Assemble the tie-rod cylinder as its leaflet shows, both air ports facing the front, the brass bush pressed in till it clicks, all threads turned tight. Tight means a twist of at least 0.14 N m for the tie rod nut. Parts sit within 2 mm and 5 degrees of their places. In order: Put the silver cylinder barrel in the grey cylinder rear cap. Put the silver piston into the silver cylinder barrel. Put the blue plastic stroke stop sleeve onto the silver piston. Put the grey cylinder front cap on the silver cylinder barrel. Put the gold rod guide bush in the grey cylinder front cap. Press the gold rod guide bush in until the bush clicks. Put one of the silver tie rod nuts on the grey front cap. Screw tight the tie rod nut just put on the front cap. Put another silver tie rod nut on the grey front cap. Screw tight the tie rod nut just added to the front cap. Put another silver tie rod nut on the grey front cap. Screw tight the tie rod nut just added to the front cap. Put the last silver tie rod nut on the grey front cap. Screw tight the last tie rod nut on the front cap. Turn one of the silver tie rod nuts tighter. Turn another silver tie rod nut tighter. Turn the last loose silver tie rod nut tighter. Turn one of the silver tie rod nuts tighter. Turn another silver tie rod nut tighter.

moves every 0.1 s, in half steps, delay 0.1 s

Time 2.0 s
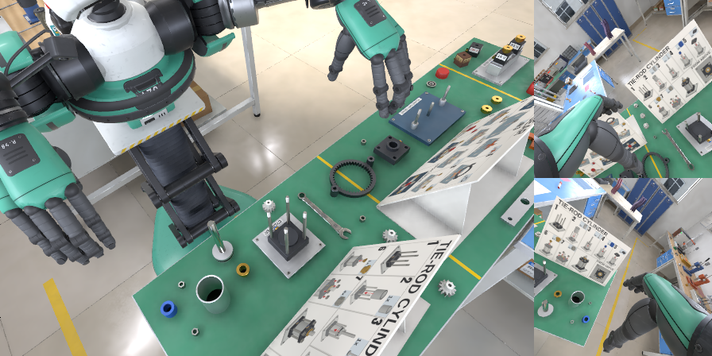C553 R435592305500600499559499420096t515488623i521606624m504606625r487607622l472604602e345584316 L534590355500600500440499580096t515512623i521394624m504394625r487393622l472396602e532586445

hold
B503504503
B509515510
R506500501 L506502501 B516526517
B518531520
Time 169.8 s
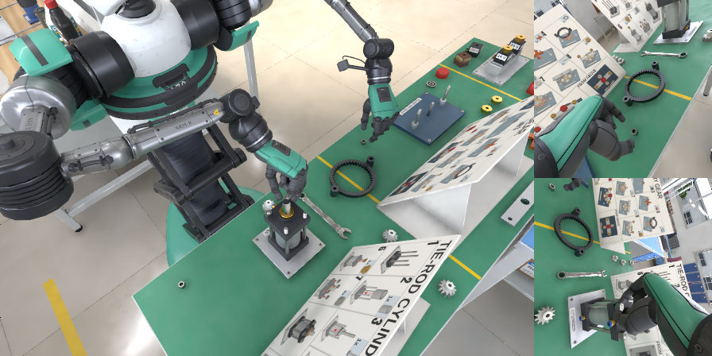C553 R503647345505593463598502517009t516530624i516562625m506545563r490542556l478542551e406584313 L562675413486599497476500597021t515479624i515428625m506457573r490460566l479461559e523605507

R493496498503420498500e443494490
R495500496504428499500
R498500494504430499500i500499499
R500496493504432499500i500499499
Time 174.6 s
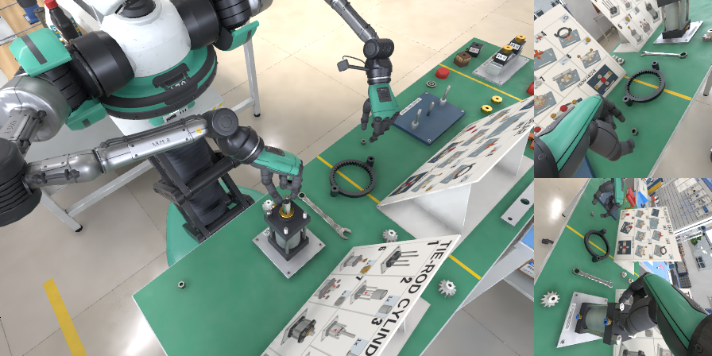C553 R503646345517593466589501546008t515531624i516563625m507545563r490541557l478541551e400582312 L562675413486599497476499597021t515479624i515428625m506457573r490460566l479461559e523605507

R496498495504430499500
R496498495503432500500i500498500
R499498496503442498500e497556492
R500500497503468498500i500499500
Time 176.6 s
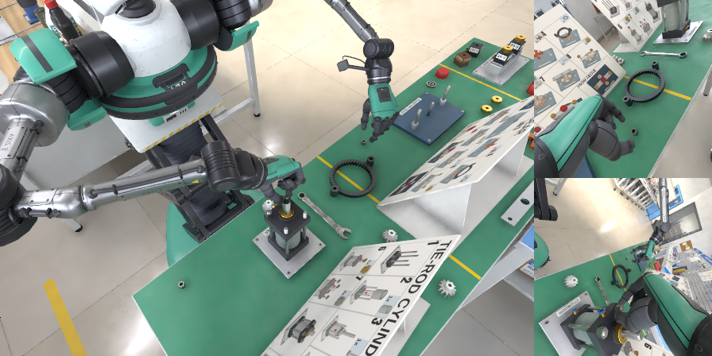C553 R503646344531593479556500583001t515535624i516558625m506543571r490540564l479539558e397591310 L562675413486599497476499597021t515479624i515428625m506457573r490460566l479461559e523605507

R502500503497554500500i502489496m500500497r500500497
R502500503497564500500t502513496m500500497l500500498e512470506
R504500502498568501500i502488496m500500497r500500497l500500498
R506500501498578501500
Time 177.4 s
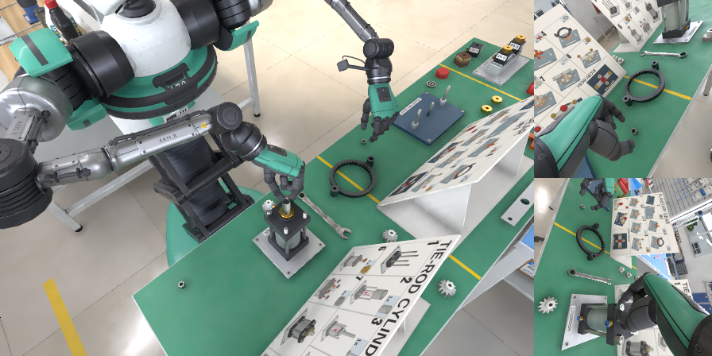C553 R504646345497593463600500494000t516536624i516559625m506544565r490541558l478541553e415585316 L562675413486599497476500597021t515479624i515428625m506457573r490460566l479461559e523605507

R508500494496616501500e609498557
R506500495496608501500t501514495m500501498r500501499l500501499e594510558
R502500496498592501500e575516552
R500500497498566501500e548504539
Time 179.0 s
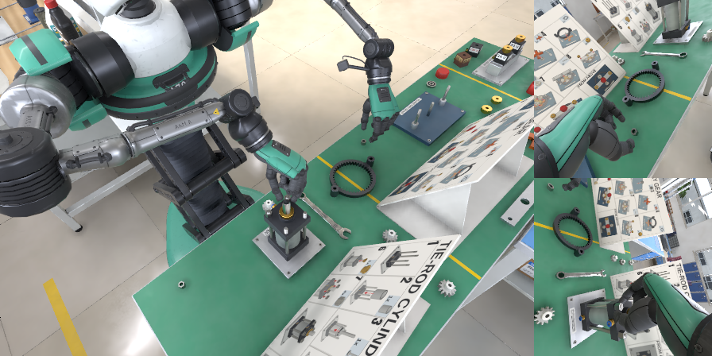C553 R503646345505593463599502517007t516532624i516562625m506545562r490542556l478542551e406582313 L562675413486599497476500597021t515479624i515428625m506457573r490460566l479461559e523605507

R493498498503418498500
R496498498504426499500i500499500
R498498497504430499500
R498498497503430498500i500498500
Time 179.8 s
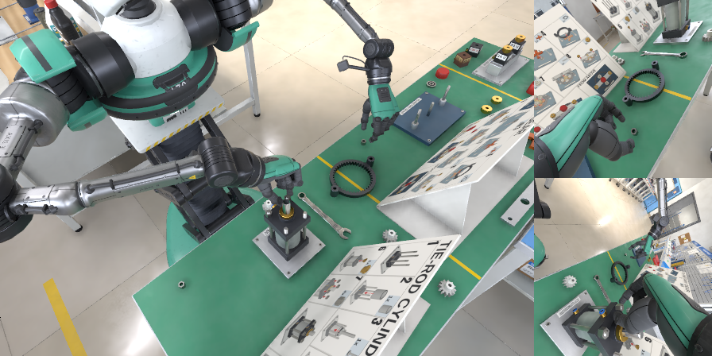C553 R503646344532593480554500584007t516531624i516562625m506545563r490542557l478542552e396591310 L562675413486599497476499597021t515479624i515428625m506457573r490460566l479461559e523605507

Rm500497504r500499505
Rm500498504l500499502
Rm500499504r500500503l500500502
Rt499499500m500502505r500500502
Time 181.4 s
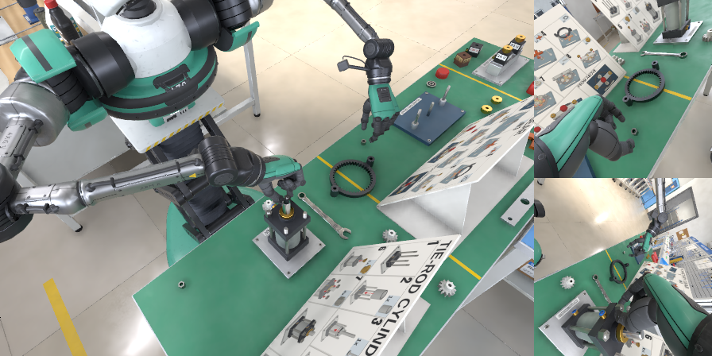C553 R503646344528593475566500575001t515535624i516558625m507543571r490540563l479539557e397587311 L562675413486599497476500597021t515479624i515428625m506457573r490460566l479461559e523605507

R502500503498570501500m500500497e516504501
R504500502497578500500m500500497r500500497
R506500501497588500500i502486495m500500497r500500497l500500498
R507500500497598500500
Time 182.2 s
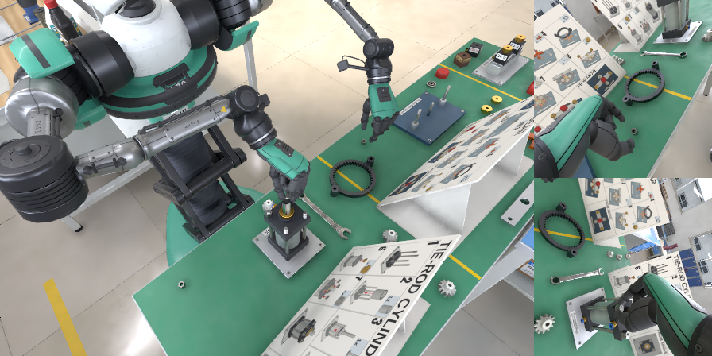C553 R504646345483593468588500453001t515534624i516557625m507544565r490541557l479540552e426588321 L562675413486599497476500597021t515479624i515428625m506457573r490460566l479461559e523605507

R502500496497592502500m500501498r500501499e573504553
R499500498498566501500e551492542
R498500501498532501500
R498500501498510501500t501514495i502488496r499502499l500501500
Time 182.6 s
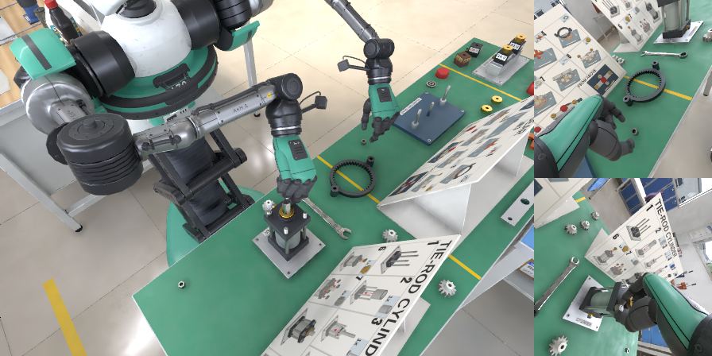C553 R504647345467593482546500411002t515535624i516557625m507545563r490541556l478541551e437588329 L562675413486599497476499597021t515479624i515428625m506457573r490460566l479461559e523605507

hold
hold
hold
R497498502501488502500t501511497i502489497
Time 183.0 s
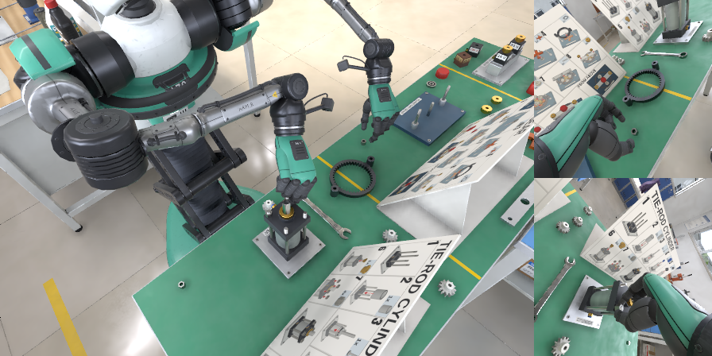C553 R504647345467593482546499411001t515535624i516558625m507545563r490543556l478542551e437588329 L562675413486599497476500597021t515479624i515428625m506457573r490460566l479461559e523605507

R495496504503470500500t500504499i500496499
R494498505503438500500t500499500i500500499e452478465
R492498503502406499500t499498500i500500499e427478452
R490498503502390499500t499497500i500501499e403486442
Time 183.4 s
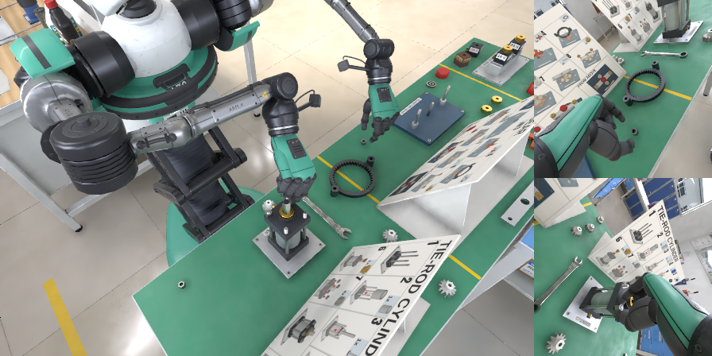C553 R504646345477593470579500439004t516534624i515561625m507545563r490543556l478542551e428584323 L562675413486599497476500597021t515479624i515428625m506457573r490460566l479461559e523605507

R490498503503388500500t499497500i500501500e393494445
R491500501504386499500t500497500i500501500e390504454
R492500499504388499500e391506463
R492498496504404499500t500499500e416492480
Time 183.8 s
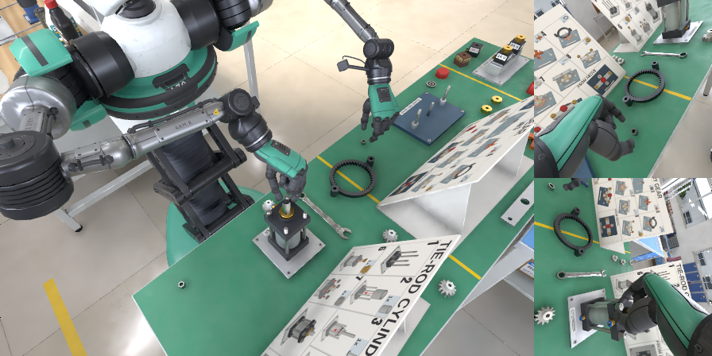C553 R503646345502593462600501507007t515531624i515563626m507545563r490543556l478542551e406584313 L562675413486599497476500597021t515479624i515428625m506457573r490460566l479461559e523605507

R495498496504420499500
R498498497503428498500
R496498495503430498500i500499499
R498496494504432499500
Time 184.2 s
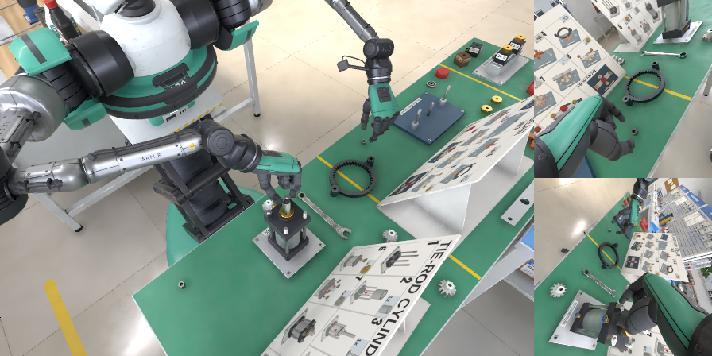C553 R503646345523593470578501562008t515531624i515563626m507545563r490543556l478542551e397585311 L562675413486599497476500597021t515479624i515428625m506457573r490460566l479461559e523605507

R499498496504442499500m500500501r500499501l500499501e494556492
R499500496502468499500i500501500m500500502r500499502
R499500498m500499505r500498504l501498503
R500496500500498500500m500499503r500499503l501497503
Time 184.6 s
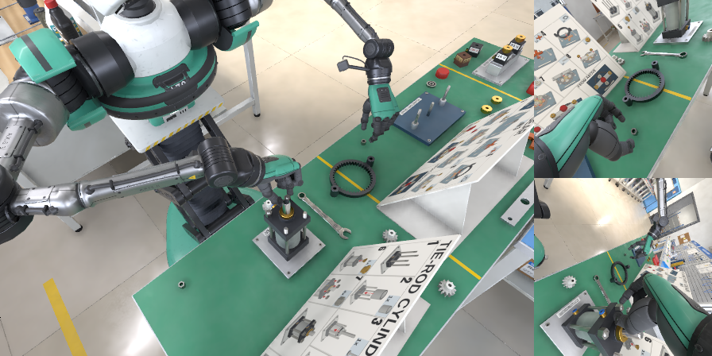C553 R503646344531593479554500584008t515531624i515563625m507544565r490542558l478541552e396592310 L562675413486599497476499597021t515479624i515428625m506457573r490460566l479461559e523605507

Rt500499500m500497504l501498503
R500500500m500498504r500498503l501498503
Rr500498504l501500502
hold
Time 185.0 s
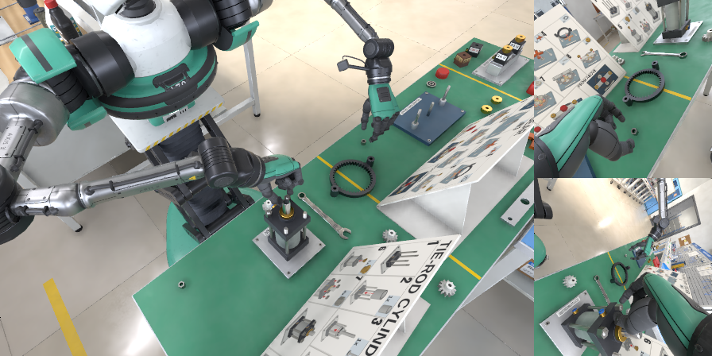C553 R503646344531593480554500584007t515530624i515564625m507542569r490540561l479538556e396592310 L562675413486599497476500597021t515479624i515428625m506457573r490460566l479461559e523605507

Rm500500502l500500502
R500500500500498500500t500503500i500497500m499502504r500501503l500501503
R500502500502492499500
R500502500502488499500t500504500i500497500
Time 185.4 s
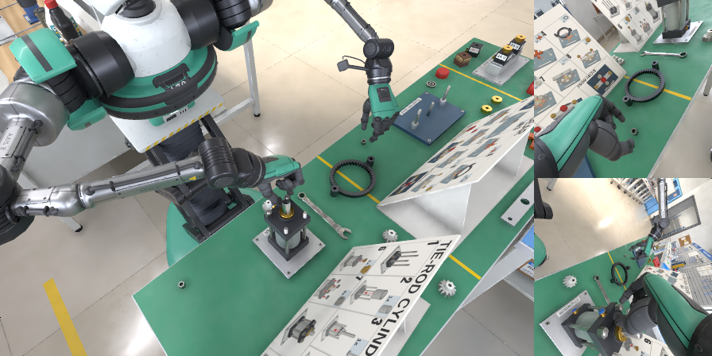C553 R503646344532593480553500585006t515531624i516563625m506542572r490539565l479539559e396593310 L562675413486599497476500597021t515479624i515428625m506457573r490460566l479461559e523605507

R501502502t499503500i500496500
Rt499503500
R501500502498502501500t500498500i501496500
R500500500498508501500t500502499i500498499
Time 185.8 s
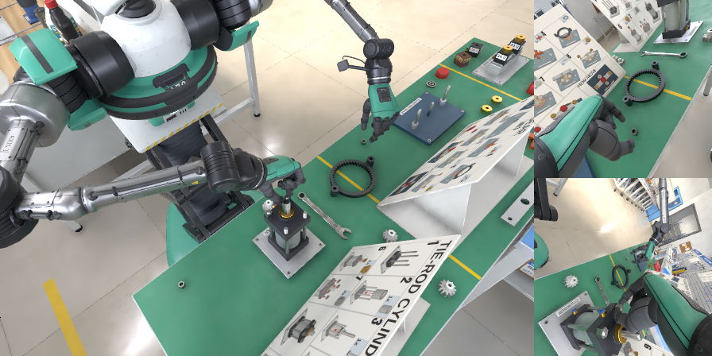C553 R503646344533593481549500587003t515533624i516559625m506544574r490540566l479539559e397593310 L562675413486599497476500597021t515479624i515428625m506457573r490460566l479461559e523605507

R501500502500522500500t501508498i501494498m500500498r500500498l500500499
R501500502500540500500t501513496i501490496m500500497r500500497l500500497
R501500502498556501500t501510497i501492497l501500497
R502500503498566501500m500500497r500500497e511470505
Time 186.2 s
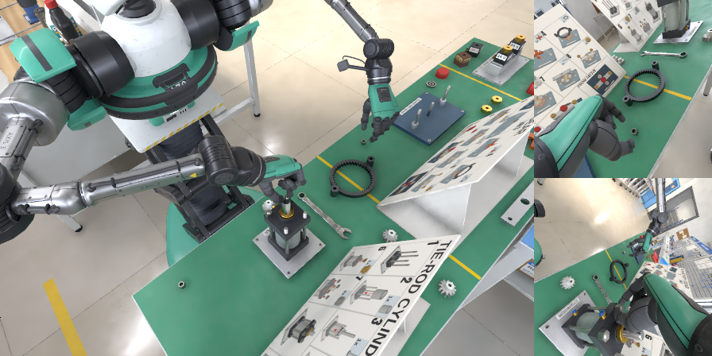C553 R503646344528593475566500575001t515535624i516559625m506544572r490540564l478539558e397588311 L562675413486599497476499597021t515479624i515428625m506457573r490460566l479461559e523605507

R504500502498572501500t502509498i502490497m500500497r500500497l501501498
R506500501497580500500t502511497i502488496m500500497l501500498
R506500501497588500500t502512496i502487495m500500497r500500497l500500498
R507500500499598498500m500500497l500500498
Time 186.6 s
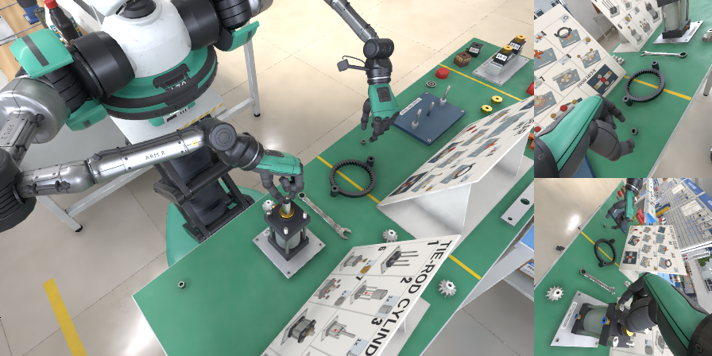C553 R503646345510593464596501529001t515535624i516559625m506544569r490540561l479540555e405585312 L562675413486599497476500597021t515479624i515428625m506457573r490460566l479461559e523605507

R509500499497608500500m500500497r500501497l500500498
R508500497496614501500i502488496m500500497l500501498e614496551
R506500495496616501500e611500560
R505500496496606501500t502513496m500500497r500501498l500501498e590512555
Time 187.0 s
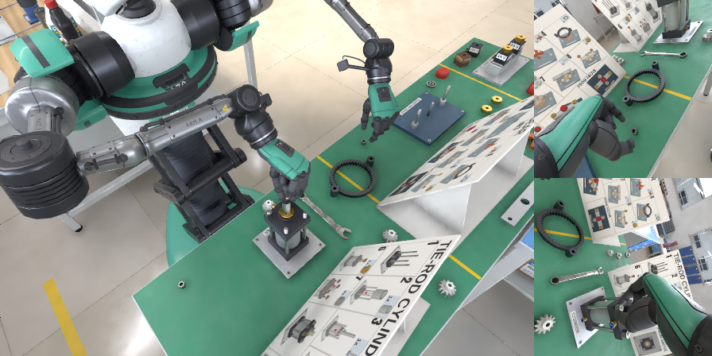C553 R504647345478593470582501442001t515534624i516557624m506544565r490541558l479541552e427585322 L562675413486599497476500597021t515479624i515428625m506457573r490460566l479461559e523605507

R502500496497590500500e571516550
R500498497498562501500e544500537
R500498500498530501500m500501499r499502499l500501499
hold
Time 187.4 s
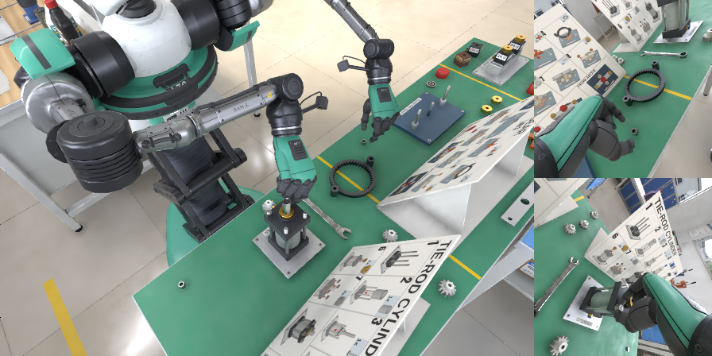C553 R504647345467593483547500412001t516535624i516558625m506544563r490541556l478541551e437587329 L562675413486599497476499597021t515479624i515428625m506457573r490460566l479461559e523605507

hold
hold
R497498502500488500500t500506498i501494498
R495496504500470500500t499500500i500499500
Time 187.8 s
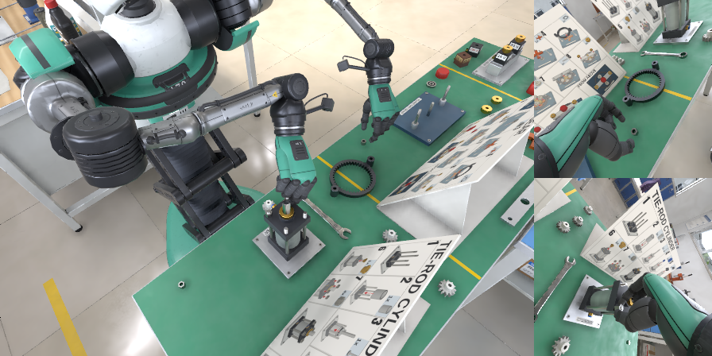C553 R504647345467593482546500411002t516535624i516558625m506545562r490543556l478542550e437587329 L562675413486599497476499597021t515479624i515428625m506457573r490460566l479461559e523605507

R494496505503438500500t500499500i500501500
R492498503503406500500t500498500i500501500e426480450
R491500501503390500500t500497500i500501499e403482442
R490500503503388500500e391496443
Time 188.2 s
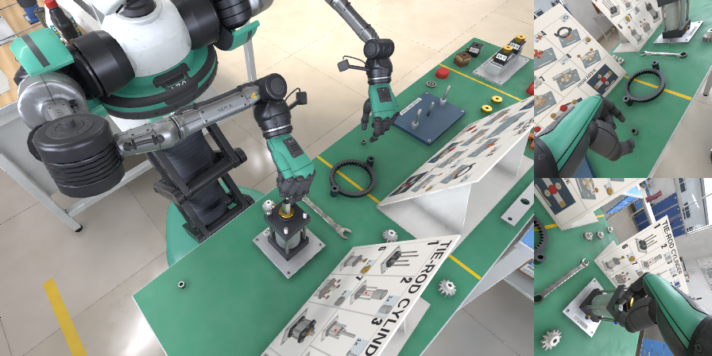C553 R504646345480592468585500447005t516533624i516561626m506545562r490543556l478542550e423583320 L562675413486599497476500597021t515479624i515428625m506457573r490460566l479461559e523605507

R491500501504388499500i500500499e387506451
R492500499504388499500e391504463
R492498496504402499500e416492480
R493498498503420498500e443494490
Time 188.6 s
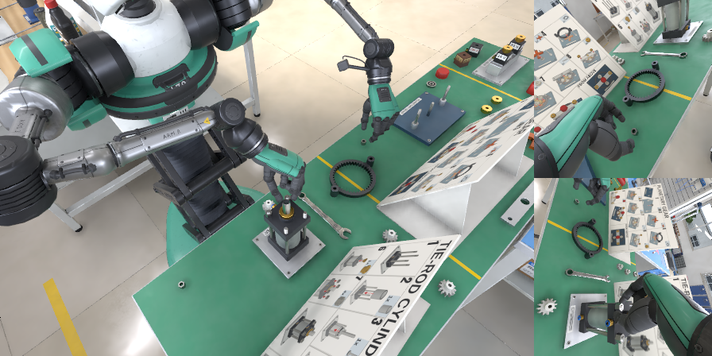C553 R503646345511593464594502534007t516532624i516563625m506545562r490543556l478542550e402583312 L562674413486599497476500597021t515479624i515428625m506457573r490460566l479461559e523605507

R496498498504428499500i500499500
R496498495504430499500
R498498494504432499500
R498498494503442498500e494558492
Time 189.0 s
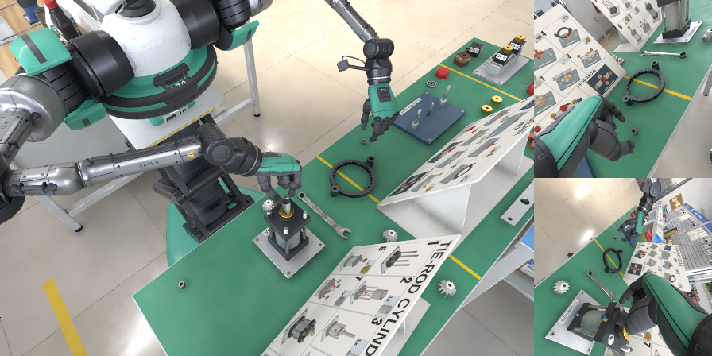C553 R503646344526593473570501572007t516532624i516562625m506545562r490543556l478542550e396586311 L562675413486599497476500597021t515479624i515428625m506457573r490460566l479461559e523605507

R499498496503468498500m500500502r500499501l500499501
Rt500499500i500501500m500498504r500499502l501498503
Rl501498503
Rm500498503r500500502
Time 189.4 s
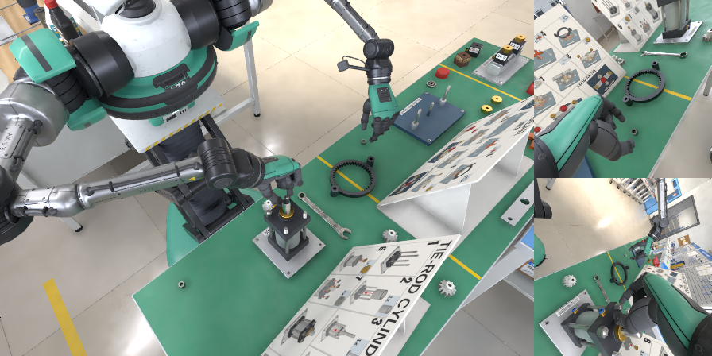C553 R503646344532593480554500584007t516531624i516563625m506544565r490542557l478541552e396592310 L562675413486599497476499597021t515479624i515428625m506457573r490460566l479461559e523605507

Rm500501503r500500502l500500502
R500500500t499499500m500500504l501499503
Rm500500504r500500502l501498503
Rm500500504r500500502l501499502
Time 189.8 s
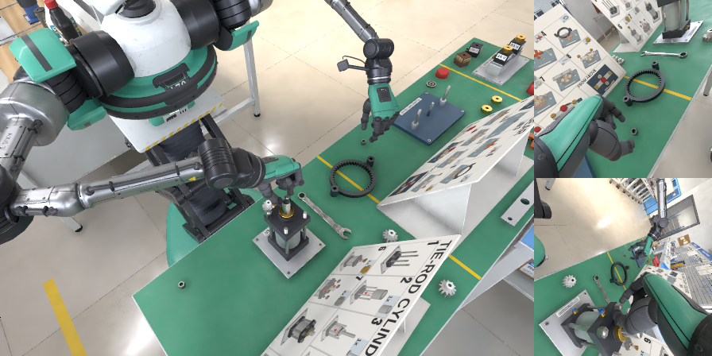C553 R503646344532593480554500584008t516531624i516564625m506543569r490542560l479539555e396592310 L562675413486599497476500597021t515479624i515428625m506457573r490460566l479461559e523605507

R500500500500498500500t500503501i500498501m500501505r500498506l500500504
R500502500500494500500i500497501
R500502500500492500500t499504500i500496500r500499504
R500500503t499505500i500494500m500500501
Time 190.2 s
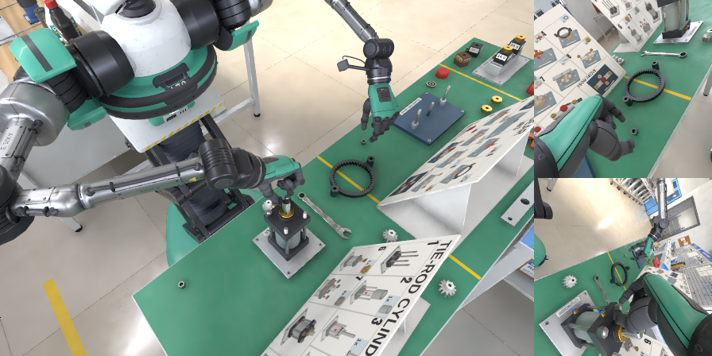C553 R503646344532593480552500585005t516533625i516562626m506544574r490540565l478539559e396593310 L562675413486599497476500597021t515479624i515428625m506457573r490460566l479461559e523605507

R500500503t499505500
Rt500501500i500498500
R501500502500506500500t501507497i501494497m500500499r500500499l501500499
R501502502500522500500t502512495i502489495m500500497r500500497l501500497
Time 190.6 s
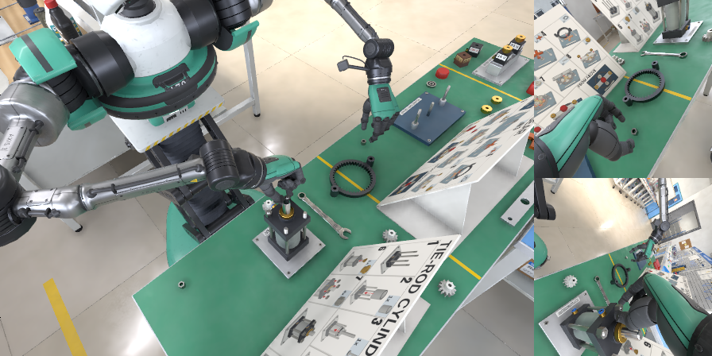C553 R503646344532593480552500585002t515534625i516559626m506544574r490540566l479539559e396592310 L562675413486599497476500597021t515479624i515428625m506457573r490460566l479461559e523605507

R502500503498540501500t502515494i502486494
R502500503498556501500m500500497r500500497
R502500503498566501500i502487496m500500497r500500497l501501497e514474505
R502500503498570501500m500500497
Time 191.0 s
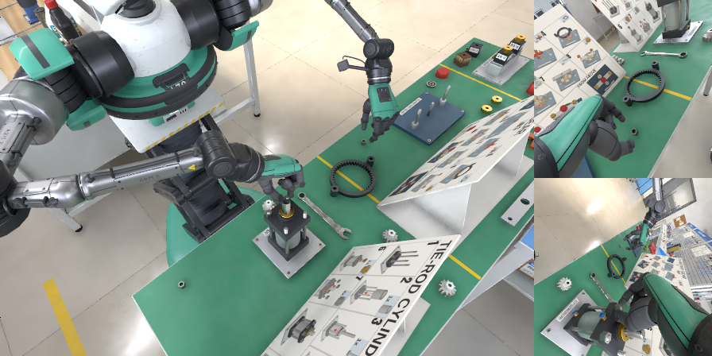C553 R503646345524593471576501565001t515536624i516558625m506544571r490540563l479539557e398586311 L562675413486599497476500597021t515479624i515428625m506457573r490460566l479461559e523605507

R504500502497580500500t502513496m500500497r500500497
R507500502497588500500m500500497r500501497l500500498
R507500500497598500500
R509500499497606500500m500500497r500501497l500500498e600496536
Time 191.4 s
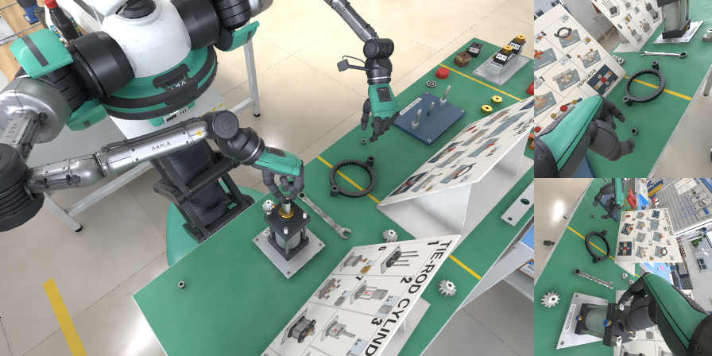C553 R504646345503593463599501510001t515536624i516558625m507544568r490540559l479540554e410585314 L562675413486599497476500597021t515479624i515428625m506457573r490460566l479461559e523605507

R508500497496612501500e610496548
R506500495496616501500m500500497r500501498l500501499e610504559
R505500496496608501500e594514558
R502500496497592502500
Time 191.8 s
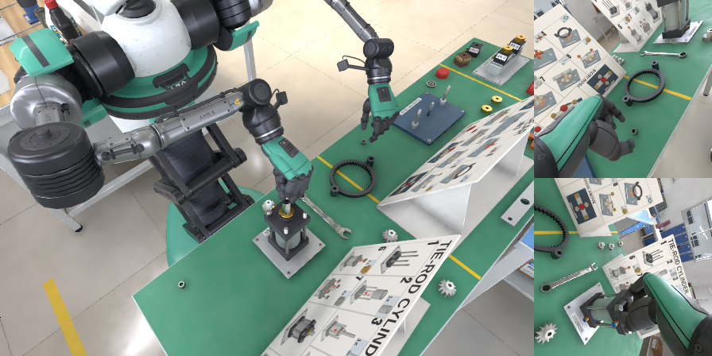C553 R504647345476593472575500434001t515535624i516557625m507544565r490541557l479540552e431586324 L562675413486599497476499597021t515479624i515428625m506457573r490460566l479461559e523605507

R500500497498562501500t503515495i502489496m500501498r499501499l500501499e548504539
R500500500500528503500
R498500501500508503500
hold
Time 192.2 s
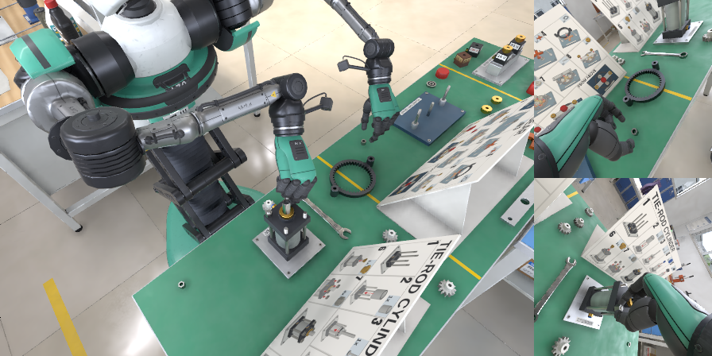C553 R504647345467593483546500411002t515535624i516558625m507545563r490542556l478542551e437587329 L562675413486599497476500597021t515479624i515428625m506457573r490460566l479461559e523605507

R498500501
R498498501500494500500t501507498i501494498
R497498502500482500500t500499500i500499500
R495496504500456500500i500501500
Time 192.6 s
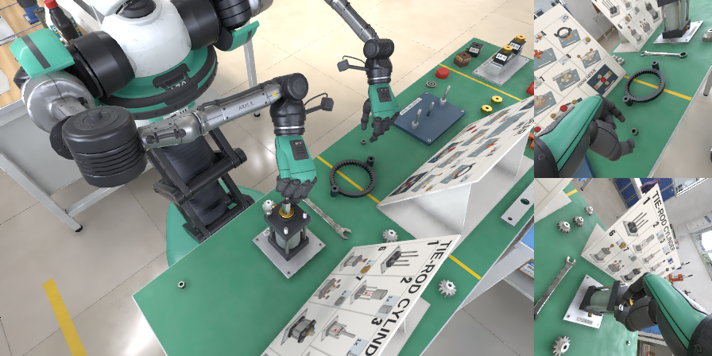C553 R504647345468593481551500414002t516535624i516559626m507545562r490542556l478542551e436586328 L562675413486599497476499597021t515479624i515428625m506457573r490460566l479461559e523605507

R494498505503420500500t500498500i500501500e438480456
R492500503503396500500t500498500i500501499e411480443
R490498503503388500500t500497500i500502500e395490441
R490500500504388499500t500497500i500502500e391500449
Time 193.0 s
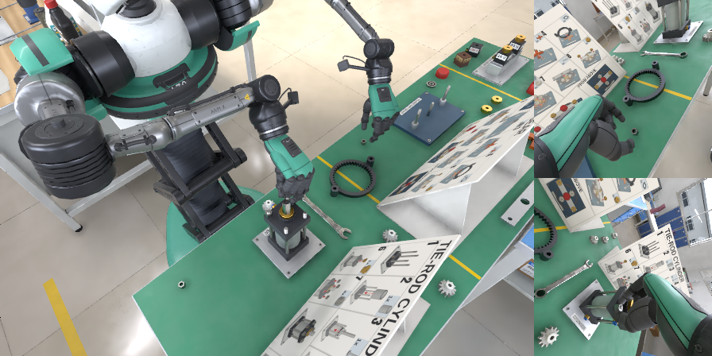C553 R504646345487592464594500467006t516532624i516562626m507545562r490542556l478542551e420583318 L562675413486599497476500597021t515479624i515428625m506457573r490460566l479461559e523605507

R490500500504388499500i500502500e385508455
R492498499504396499500t500499500e406500472
R493498498504412499500m500499505r500500503l500499504
R496498495504426499500e451496491
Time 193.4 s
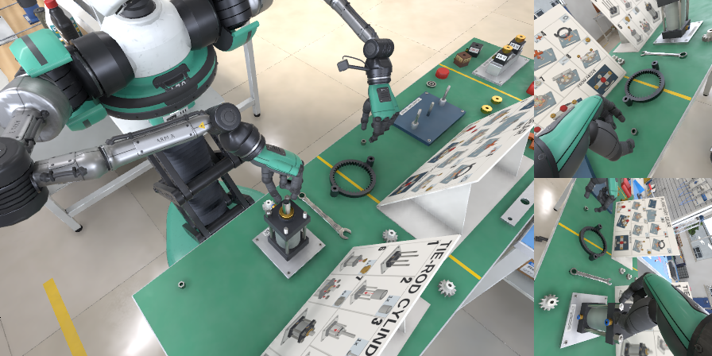C553 R503646345514593465592501540009t516530624i516564626m507545563r490542556l478541551e401583312 L562674413486599497476500597021t515479624i515428625m506457573r490460566l479461559e523605507

R496500495504430499500r500500503
R500498493503432498500m500499505r500500503l501499503
R500498493503434498500m500499505r500500503l501498503e487558489
R499498496503454500500m499500505r500498505
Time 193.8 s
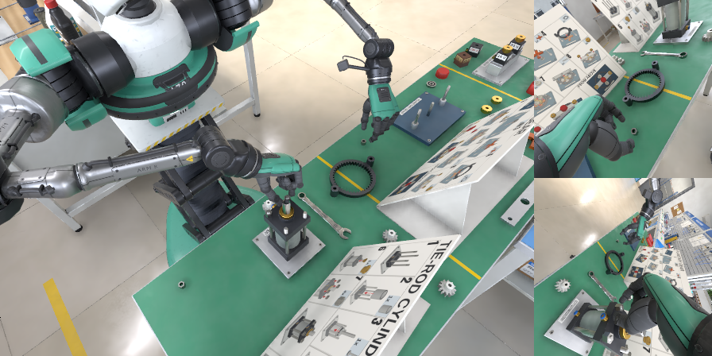C553 R503646344528592474566501575009t516530624i516564626m507544569r490542560l478540556e396588310 L562675413486599497476500597021t515479624i515428625m506457573r490460566l479461559e523605507

R499500498503480500500i499500500l501499503
Rt499499500m500500502r500498503
Rr500500502
hold
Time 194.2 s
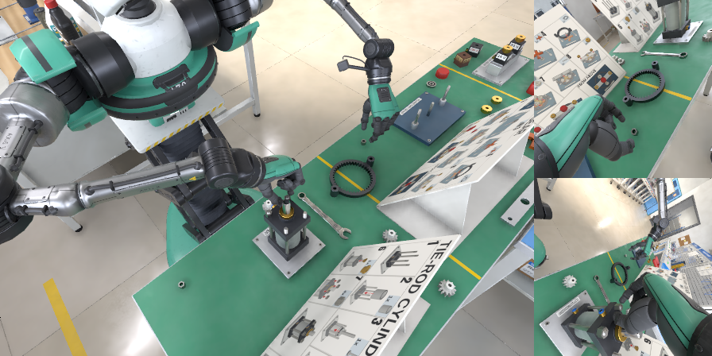C553 R503646344532593480554500584009t516530624i515564626m506543573r490540565l479538559e396591310 L562675413486599497476500597021t515479624i515428625m506457573r490460566l479461559e523605507

hold
R500502500500498500500t499504500i501495500m500500501
R500502500500494500500i501494500
R501502502i501494500
Rt500504500i500498500
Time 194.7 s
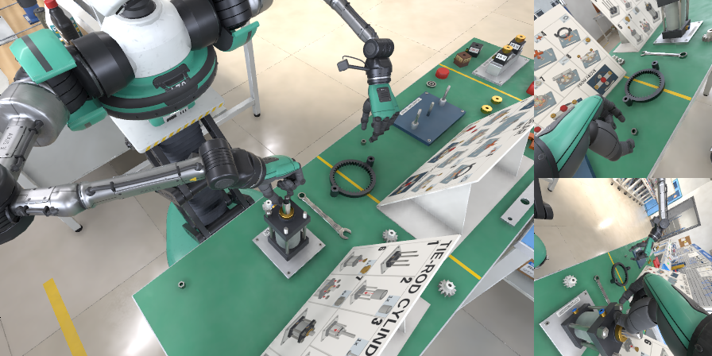C553 R503646344532593481552500585004t515533624i516561626m507543574r490540566l479539559e397592310 L562675413486599497476500597021t515479624i515428625m506457573r490460566l479461559e523605507

Rt500504500
R500500500500506500500t501504499i501494498
R501500502500526500500t501509497i502488496m500500497r500500498l500501498
R502500503498548501500t502513495i503484494r500500497l501500497
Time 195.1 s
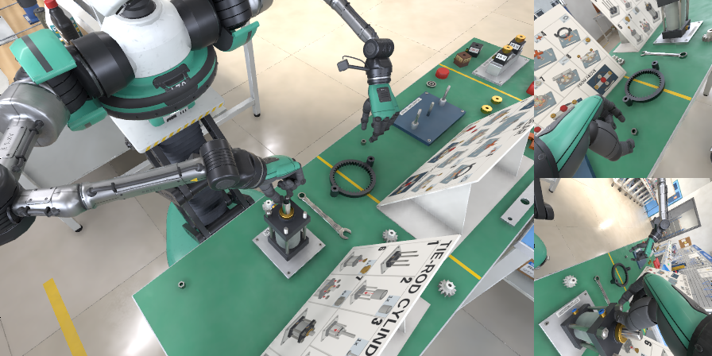C553 R503646344530593478559500581001t514535624i516559626m507543574r490540565l479539559e396590310 L562675413486599497476499597021t515479624i515428625m506457573r490460566l479461559e523605507

R502500503497560500500m500500497
R502500503499562498500t502513496i502485495m500500497r500500497l501501497
R504500502500562500500m500500497r500500497l501500497
R504500502500558500500m500500497
